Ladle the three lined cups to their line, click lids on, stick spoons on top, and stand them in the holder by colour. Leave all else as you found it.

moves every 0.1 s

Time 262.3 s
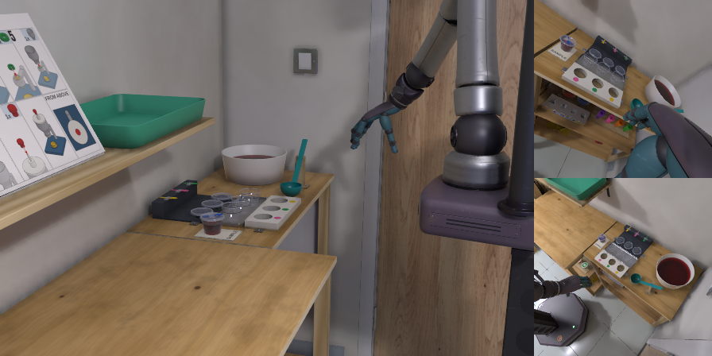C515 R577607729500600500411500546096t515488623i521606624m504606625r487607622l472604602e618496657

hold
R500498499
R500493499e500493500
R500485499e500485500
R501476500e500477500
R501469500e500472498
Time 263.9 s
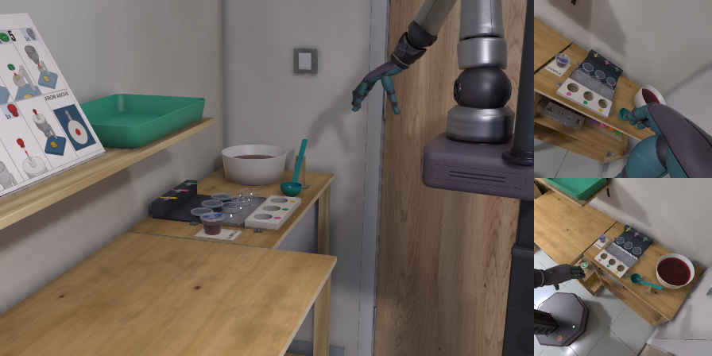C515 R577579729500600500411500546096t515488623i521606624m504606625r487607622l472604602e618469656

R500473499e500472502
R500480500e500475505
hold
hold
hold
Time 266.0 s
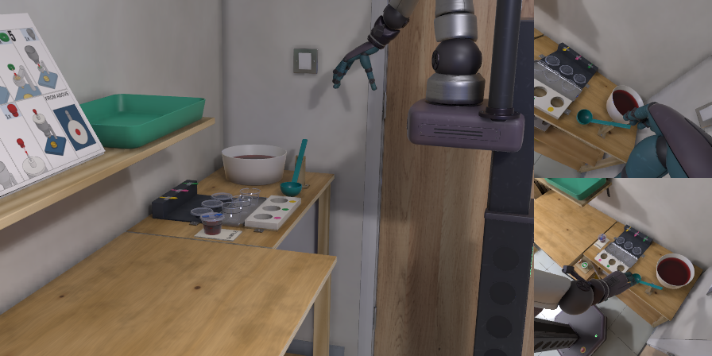C515 R569572785500600500407500537096t515488623i521606624m504606625r487607622l472604602e617460716

B507495502
R500499497 B517489505
B530479508
B541471510
B548466512
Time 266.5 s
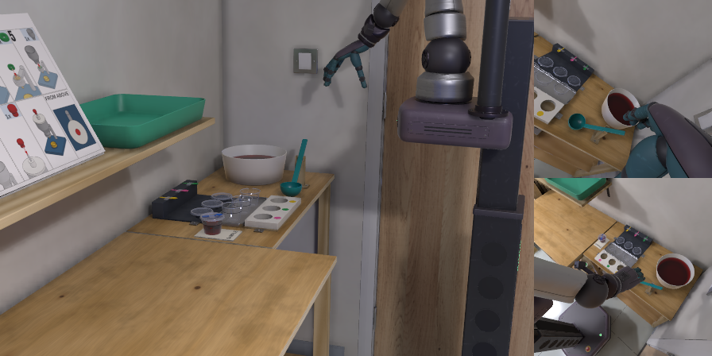C515 R560572793500600500406500535096t515488623i521606624m504606625r487607622l472604602e609460727

B552464514
B552464514
B549467513
B542471511
B534477509
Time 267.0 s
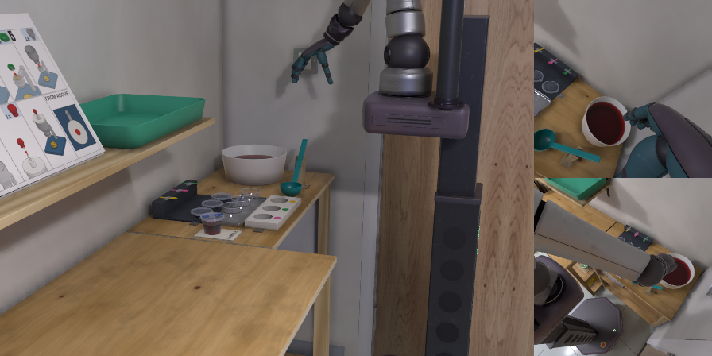C515 R538572815500600500405500531096t515488623i521606624m504606625r487607622l472604602e589460752

B523484506
B511492503
hold
hold
hold
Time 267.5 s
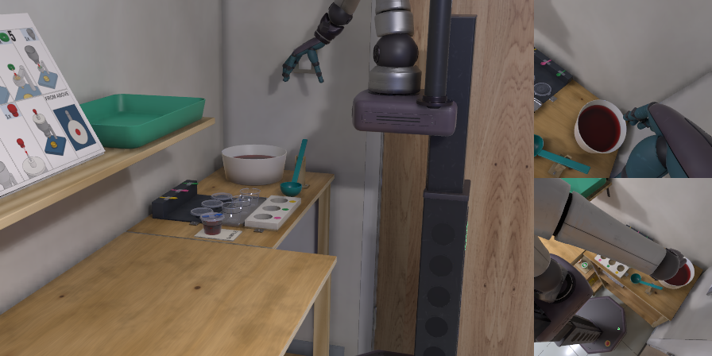C515 R532572821500600500405500530096t515488623i521606624m504606625r487607622l472604602e585460757

hold
hold
hold
hold
hold
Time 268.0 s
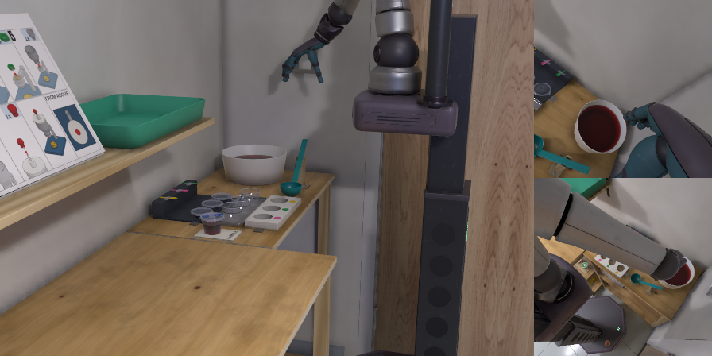C515 R531572821500600500405500530096t515488623i521606624m504606625r487607622l472604602e584460757

Rt502501500i500501499
Rt527518502i501506497m500506499r500502499
Rt554548492i503523488m500519496r499511496l498503498
Rt557576473i504530481m500534487r497525488l495507495
Rt526589455i504527480m500534484r496529483l491514488
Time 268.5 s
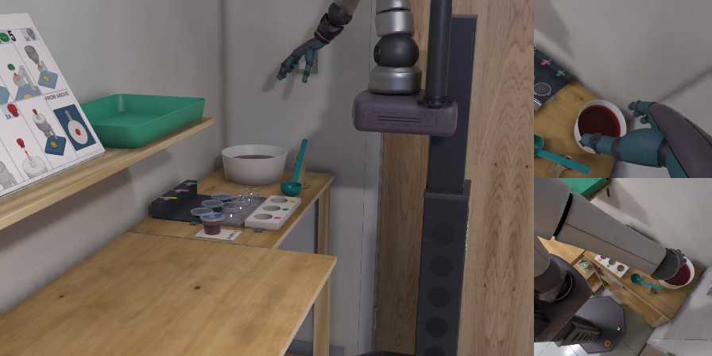C515 R531572821500600500405500530072t576544610i524630610m504633618r486624614l469607601e584460757

Rt490574457m501527482r497520487l490515486
Rt479544472r498510492l493513488
Rt486518487i501500499r499505495l496506493
Rt494504499i499487508m500496503r499501499l499501498
Rt501498503i498464513m500472515r501486508l501494504
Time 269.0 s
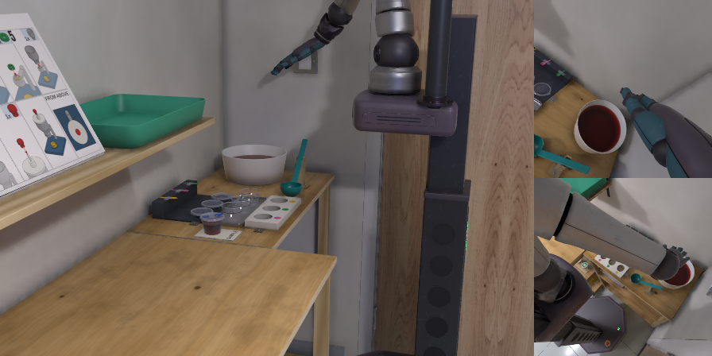C515 R531572821500600500405500530023t559603574i526632606m505649607r483640603l461618592e584460757

Rt504494505i497450505m500447513r503461513l503478509
Rt505494504i498456496m500444503r503448505l505462504
Ri499477493m500463495r503455494l506458494
hold
Rt501499501i500497498m500493496
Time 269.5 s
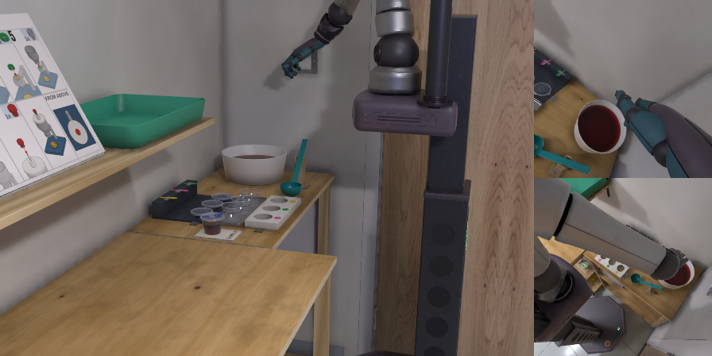C515 R531572821500600500405500530000t564596579i523582607m505587614r487580606l468570592e584460757

Rl500497498
Rm500498498
R502503500500501499500
R506509500501502496500
R511518501501504493500
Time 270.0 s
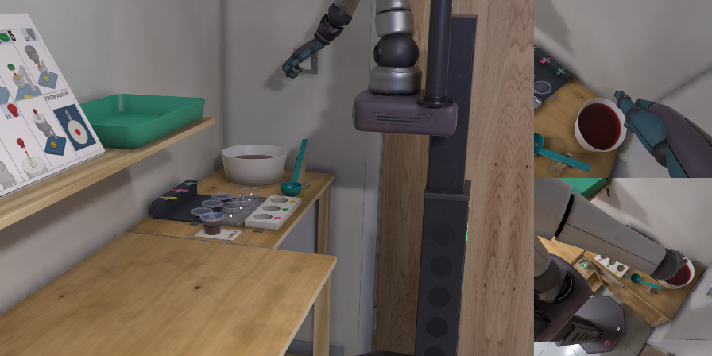C515 R532573821502600500405502531000t564596580i523580605m505584611r487579606l468568591e584460758

R517527502502506489500
R522534503504507485500
R527539505507508482500
R530541506510509481500e483507514
R531541508513508481500e480509515
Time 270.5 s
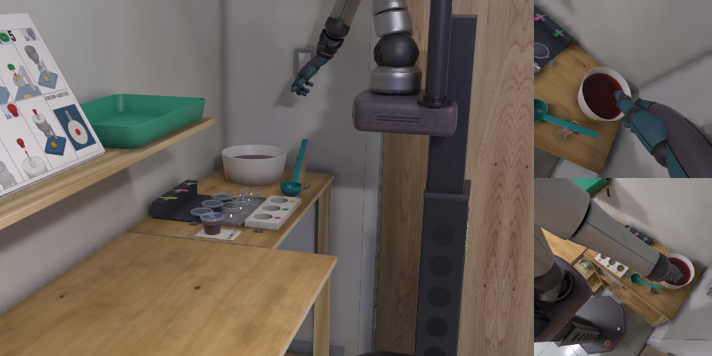C515 R542588824524597506411519542000t564596580i523580605m505584611r487579606l468568591e579462762

R530539510517507482500e477511516
R525534511520504483500e471512514
R518529510523500487500e467513513
R509522509525496491500e464514511
R496516505525491497500e461516508
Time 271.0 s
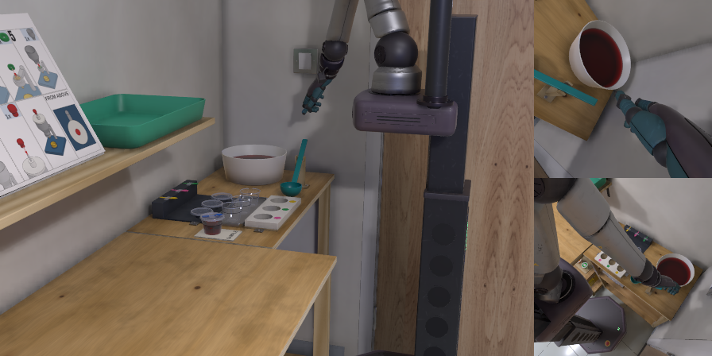C515 R551600829542585531417523551000t564596580i523580605m505584611r487579606l468568591e569467768

R483511499524487503500e459517505
R473507490521483508500e458518502
R465504481517480512500e459518500
R459502471512477516500e460518497
R457501462507476518500e462518495
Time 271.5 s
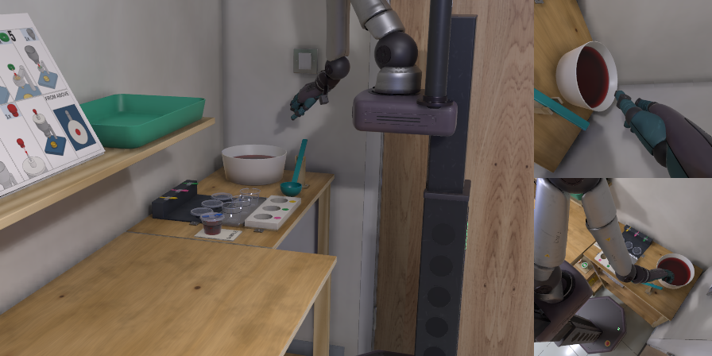C515 R539602825520578560405500532000t564596580i523580605m505584611r487579606l468568591e553474769

R458500455502477519500e464518493
R463498451498478519500e468516492
R468497450495480517500e472515491
R475497452493482515500e476513491
R481497458493485512500e480511492
